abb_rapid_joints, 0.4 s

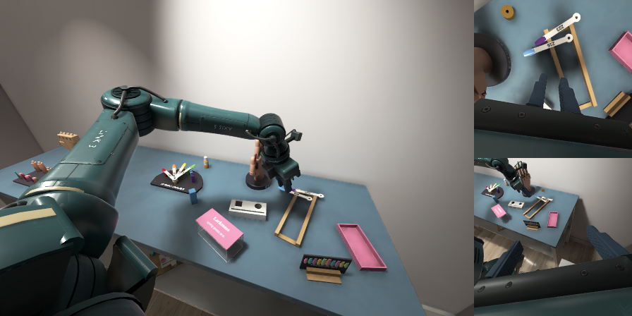R joints 100 105 -45 130 -46 75 -11, 285 -283 355, 60 57 -56, 74 -66 12, 110. L joints 110 45 -112 102 -88 61 27, 528 170 93, 32 -18 -93, -50 -87 0, 22. Torso joints 268. Base. Head 35 31. Camera 103 52 440, 70 49 -51, 57 -82 0
T_ROB_R: MoveAbsJ [100.1,104.8,-44.7,130.4,-46.1,74.6,-10.9], vmax, fine, tool0;
T_ROB_R: g_MoveTo 110.0;
T_ROB_L: MoveAbsJ [110.0,44.9,-112.0,102.5,-87.6,60.6,27.3], vmax, fine, tool0;
T_ROB_L: g_MoveTo 22.0;
Set_torso [267.9];
Set_base [0.0,0.0,0.0];
Set_head [34.9,30.9];

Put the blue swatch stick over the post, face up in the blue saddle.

T_ROB_R: MoveAbsJ [100.0,104.9,-44.8,130.4,-46.1,74.5,-11.0], vmax, fine, tool0;
T_ROB_L: MoveAbsJ [99.1,33.4,-102.1,76.1,-70.5,66.9,-31.6], vmax, fine, tool0;
